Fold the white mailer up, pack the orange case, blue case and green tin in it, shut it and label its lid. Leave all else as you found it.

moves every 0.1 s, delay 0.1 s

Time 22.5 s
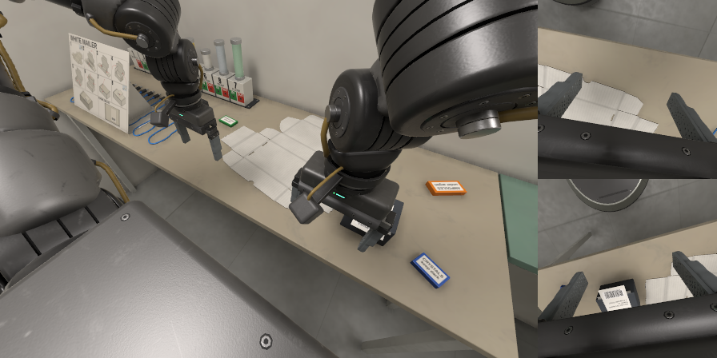C550 R521581291500600500418500557110e578495268 L452594354500600500418500557110e400497331 E535549

hold
R500497500 L500497500
R500490500e500491500 L500490500e500491500
R500481500e500482500 L500481500e500482500
R500475499e500475499 L500475499e500475499
R500474499e500475498 L500473499e500475498
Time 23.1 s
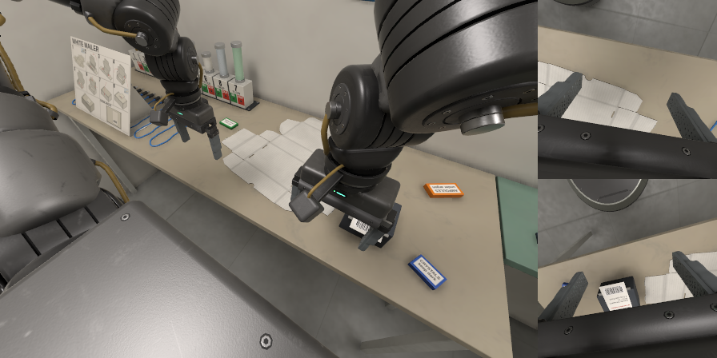C550 R521580291500600500418500557110e578496268 L452593354500600500417500556110e400498331 E535549

R500475500e500476499 L500475499e500476499
R500481500e500480502 L500481500e501479503
R500490500e500488503 L500490500e501487504
hold
hold
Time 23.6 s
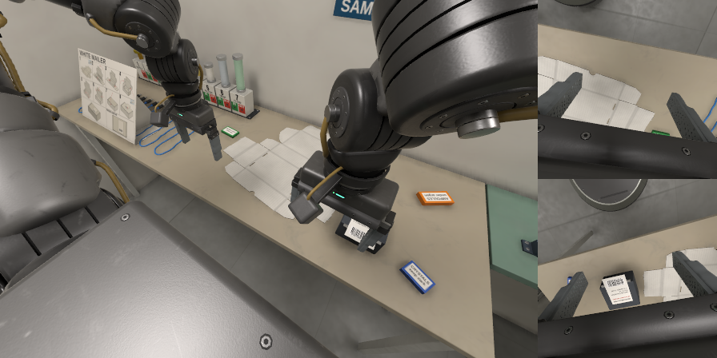C550 R521581291500600500418500557110e578495268 L452594354500600500417500557110e400497331 E535549

hold
hold
hold
L501500500
L501500499
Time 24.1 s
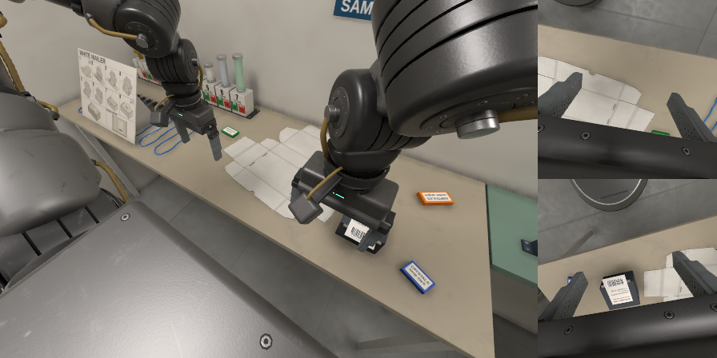C550 R521581291500600500418500557110e578495268 L452594354500600500417500557110e400497331 E535549

L502500497499501498500
L503500493497502497500
L505501490496502496500e489510501
L506501487495503494500e487514501
L508500485493504493500e483517501
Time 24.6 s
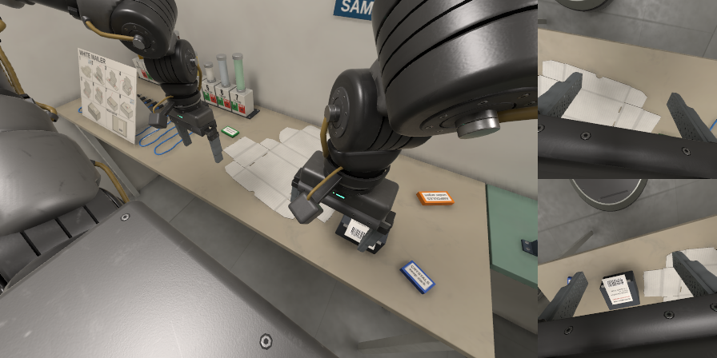C550 R521581291500600500418500557110e578495268 L453594351504600496419506558110e398499331 E535549

L510499483492505491500e482519500
L511498480492505490500e480523500
L512497477491507488500e478526499
L513496474490508487500e477530499
L514494473490509486500e476534499
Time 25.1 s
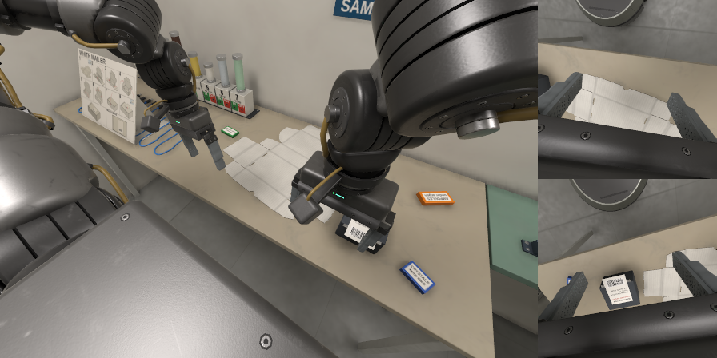C550 R521581291500600500418500557110e578495268 L458593341520596481428528564110e388509331 E535549

L514491471490510484500e477539498
L514488469490512482500e478545498
L514486468490513481500e479547498
L512484467490514480500e482549497
L511482466491515478500e484555496
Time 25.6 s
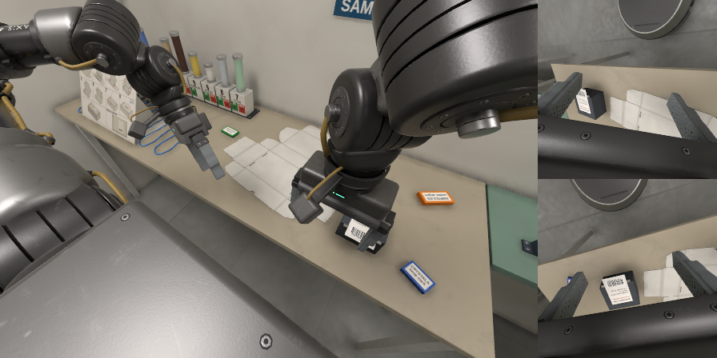C550 R521581291500600500418500557110e578495268 L465588327541582460453556568110e377529330 E535549

L510482470493515476500
L512489484497512476500
L515500501501508479500e499542500
L519507512503505482500e505534504
L523510515505505483500e510531509
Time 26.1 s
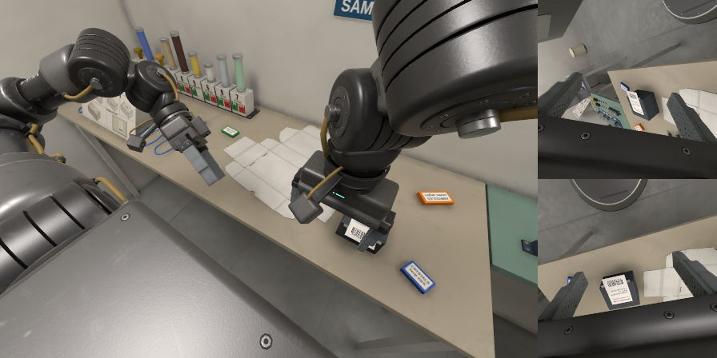C550 R521581291500600500418500557110e578495268 L472583319558561446492570571110e372554329 E535549

R501500500 L525511514506505483500e512530510
L527511513508506484500e516528512
L530512512509506485500e520527515
L533512510509507486500e524523518
L534512507510509487500e526518519
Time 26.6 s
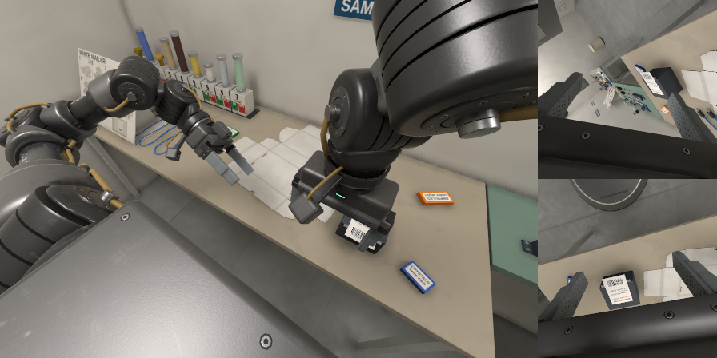C550 R521581291500600500418500557110e578495268 L485589325568550446518560578110e379569334 E535549

L536513505511510488500e529513521
L536513503512510489500e531508522
L537513502513511490500e534505523
L536514501515512492500e536499524
L534515501516512494500e537493524
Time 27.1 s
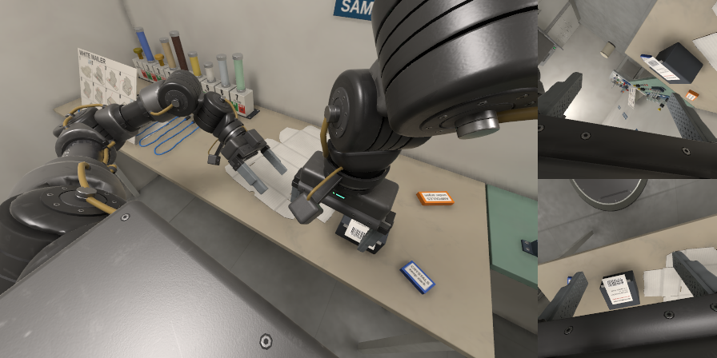C550 R521581291500600500418500557110e578495268 L503595327567547443543537582110e395575345 E535549

L532515501517512495500e536489522
L530515501518513496500e535484520
L527515502519513497500e537480520
L524516505519513498500e535474518
L520516508520513499500e534471516
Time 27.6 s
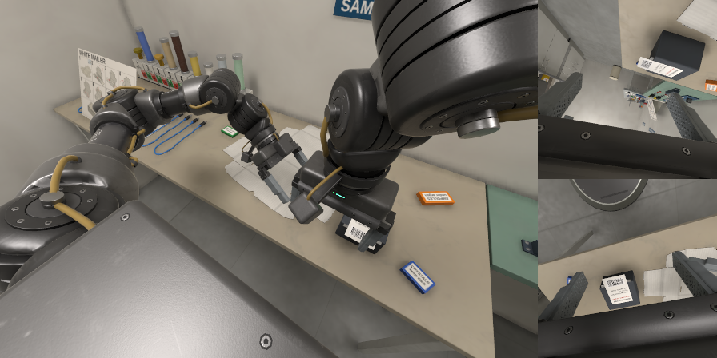C550 R521581291500600500418500557110e578495268 L518603328559559445563509577110e413569357 E535549

L516515511521512500500e531469513
L512514514521512501500e529467511
L509514518521511502500e526466509
L506512521520511503500e525464505
L503509524520510504500e523465503
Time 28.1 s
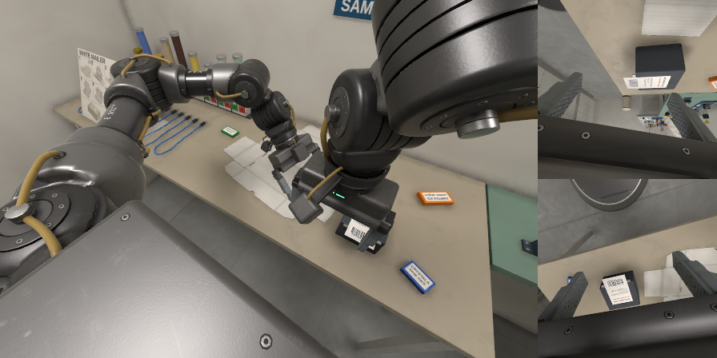C550 R521581291500600500418500557110e578495268 L524610335547577458578485560110e428554363 E535549

L500507526520509504500e519466501
L498504528519509504500e518468499
L496503528517508504500e516468497
L495500528516507504500e513470496
L494498528515506504500e511471495
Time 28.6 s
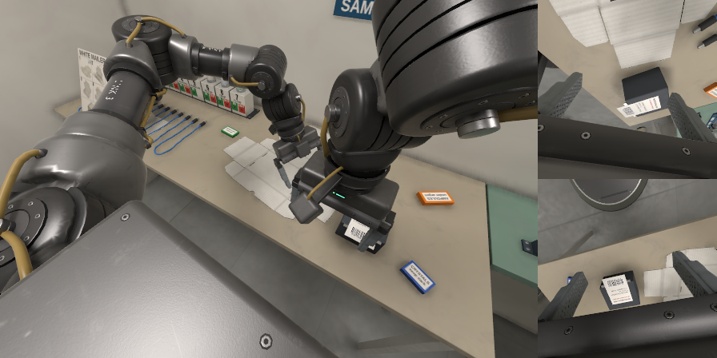C550 R521581291500600500418500557110e578495268 L524613349536590477588475541110e437538363 E535549

L494497525514505504500e510474495
L494496523512504504500e509477495
L494496521510503504500e507483496
L494496518508503503500e505486496
L495497514507502502500e503489497
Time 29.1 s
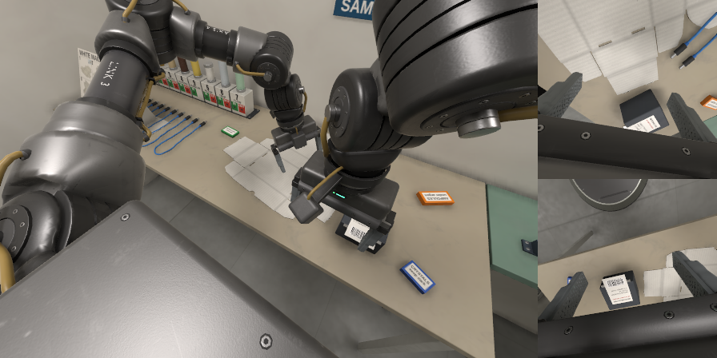C550 R521581291500600500418500557110e578495268 L521611361529596494592474528110e442526361 E535549

L497497509505501502500e504490497
L498498505503501501500e502494498
Le500498499
hold
hold
